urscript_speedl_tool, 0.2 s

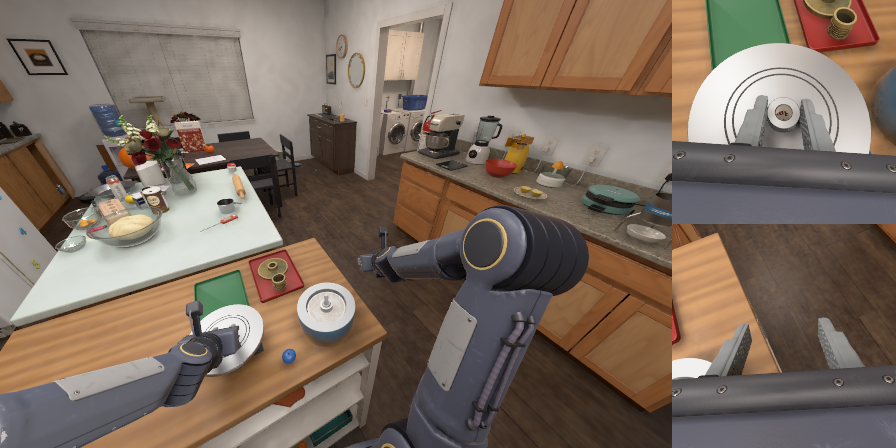R 120 540 587, -9 64 76, 99 0 12, 66. L -287 558 342, -17 66 73, 97 0 23, 31. Base. Camera 729, 0 56 83, 100 0 0

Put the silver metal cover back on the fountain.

speedl(in_tool([0.029, 0.085, 0.032, -0.09, -0.02, 0.09]), a=5) # right
rq_move(101) # right
speedl(in_tool([0.057, 0.233, 0.042, -0.33, 0.00, 0.30]), a=5) # left
rq_move(255) # left
set_base([0.000, 0.000, 0.00])
